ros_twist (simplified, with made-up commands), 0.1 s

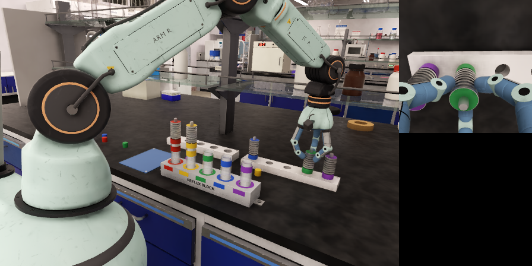R 517 -300 900, 1 1 -100, 51 86 1, 25, tips 0 -22 145, 17 10 144, -17 10 145. Base. Camera -284 -437 1205, 79 53 -31, 56 -83 2

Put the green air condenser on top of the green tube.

twist: {linear: {x: -0.005, y: 0.003, z: 0.092}, angular: {x: 0.00, y: 0.00, z: 0.00}}
gripper: {position: 0.011}
thumb: {thumb_x: 0.000, thumb_y: 0.000, thumb_z: 0.000}
index: {index_x: 0.000, index_y: 0.000, index_z: 0.000}
middle: {middle_x: 0.010, middle_y: -0.005, middle_z: -0.005}
cmd_vel: {linear: {x: 0.000, y: 0.000}, angular: {z: 0.00}}
